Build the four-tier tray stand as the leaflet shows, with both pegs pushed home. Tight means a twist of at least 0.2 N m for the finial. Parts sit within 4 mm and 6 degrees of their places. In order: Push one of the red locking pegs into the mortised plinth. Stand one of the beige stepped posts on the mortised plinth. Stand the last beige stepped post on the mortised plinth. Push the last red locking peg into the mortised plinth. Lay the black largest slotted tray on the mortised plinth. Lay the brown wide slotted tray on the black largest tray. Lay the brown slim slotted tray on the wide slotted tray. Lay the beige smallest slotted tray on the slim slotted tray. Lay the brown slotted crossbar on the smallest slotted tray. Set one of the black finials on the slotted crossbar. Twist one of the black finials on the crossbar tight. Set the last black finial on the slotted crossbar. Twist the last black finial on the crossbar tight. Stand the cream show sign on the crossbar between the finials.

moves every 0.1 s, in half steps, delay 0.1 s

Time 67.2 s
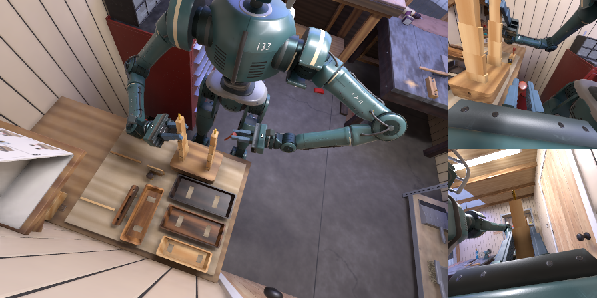C564 R484642331582450473469501405031e425669419 L527673349405521522522500597016e641618334

R500512500
R500512500
R502510499
R502512499
R500516500
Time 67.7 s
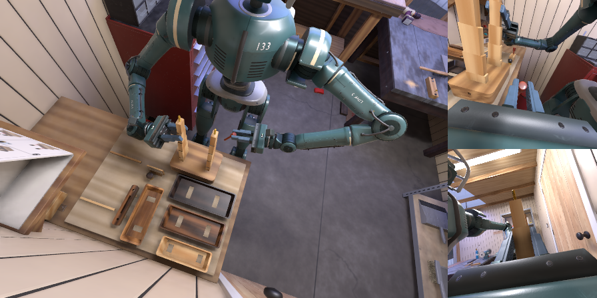C564 R484644331582450473469501405031e426669419 L527673349405521522522501597016e641618334

R499520498
R499500498
hold
hold
hold
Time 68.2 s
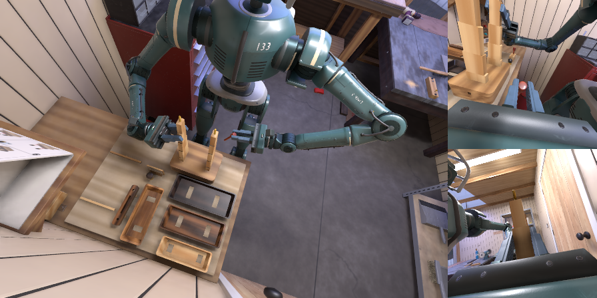C564 R484644330582450473469501405031e426670419 L527673348405521522522500597016e641618334

hold
R500500500
R500500500501500502513
hold
R496500501 L500500500504498499500
R489498505 L503504495508496500500
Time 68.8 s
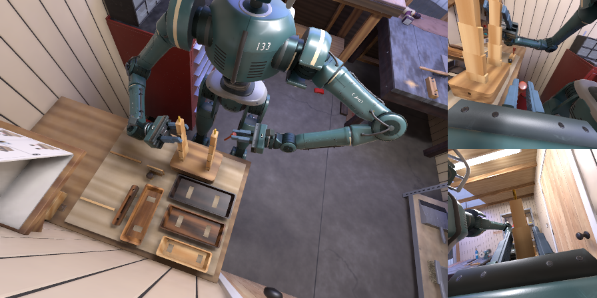C564 R484644331582450472468500405044e426669419 L527673349405521522522500598016e641618334

R479496508 L504508491515492500500
R470496511501500502500 L506510486523488500500
R461502516502498508488 L508512483527484500500
R456512519504498515500 L509514481529482500500
R452522522507498523500 L508514479531480499500
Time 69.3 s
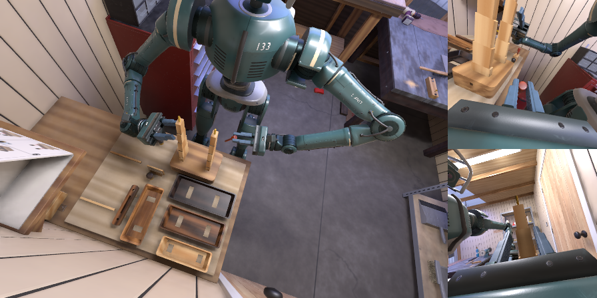C564 R478644333584453473469500405043e422666422 L529675346403518516514484598016e642620335

R453530524508498529500 L510514476532480501500
R453536524509498533500 L512514476532480501500
R451538525510496535500 L512512476531480499500e509514516
R451540527511496537500 L512512476533480499500e511512518
R451540527511496537500 L514512475534482501500e516508518
